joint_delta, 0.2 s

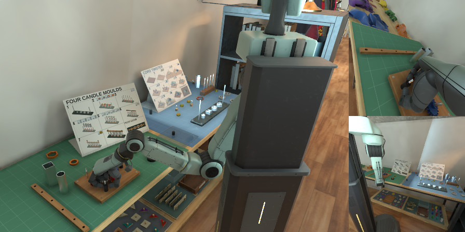R joints -95 16 105 -5 -82 6, 20 591 32, 0 4 -100, 3 100 4, 12, tips 22 33 129, 24 76 131, 8 53 79, -13 50 71. Torso joints 631. Base. Camera -801 357 821, 88 -5 -47, -4 -100 3

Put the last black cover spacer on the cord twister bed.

R500500500500500500503t500498500i499504499m500500507r500498505 B500500500
